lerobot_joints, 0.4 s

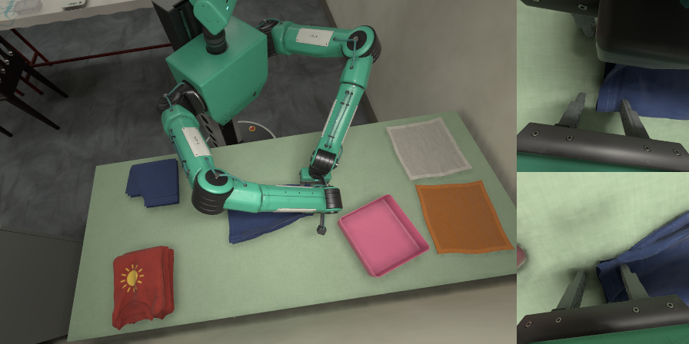R joints 106 20 -126 79 -61 71 91, 646 -126 22, -15 -1 -99, -69 -72 11, 55. L joints 111 5 -127 90 119 -50 23, 574 -55 21, -1 -15 -99, -71 -70 11, 54. Torso joints 481. Base. Camera 697 -404 947, -32 25 -91, 72 69 -6
{"right_j1.pos": 105.9, "right_j2.pos": 19.5, "right_j3.pos": -125.9, "right_j4.pos": 79.1, "right_j5.pos": -60.8, "right_j6.pos": 70.5, "right_j7.pos": 91.1, "right_grip.pos": 50, "left_j1.pos": 110.8, "left_j2.pos": 5.0, "left_j3.pos": -127.0, "left_j4.pos": 89.7, "left_j5.pos": 119.2, "left_j6.pos": -49.7, "left_j7.pos": 22.6, "left_grip.pos": 49, "t1.pos": 480.8, "forward.pos": 0.0, "left.pos": 0.0, "turn_left.pos": 0.0}

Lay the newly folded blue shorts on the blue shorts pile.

{"right_j1.pos": 105.4, "right_j2.pos": 19.5, "right_j3.pos": -126.1, "right_j4.pos": 79.1, "right_j5.pos": -61.1, "right_j6.pos": 70.0, "right_j7.pos": 91.2, "right_grip.pos": 50, "left_j1.pos": 110.1, "left_j2.pos": 4.7, "left_j3.pos": -127.2, "left_j4.pos": 89.3, "left_j5.pos": 118.8, "left_j6.pos": -49.4, "left_j7.pos": 22.8, "left_grip.pos": 49, "t1.pos": 480.8, "forward.pos": 0.0, "left.pos": 0.0, "turn_left.pos": 0.0}
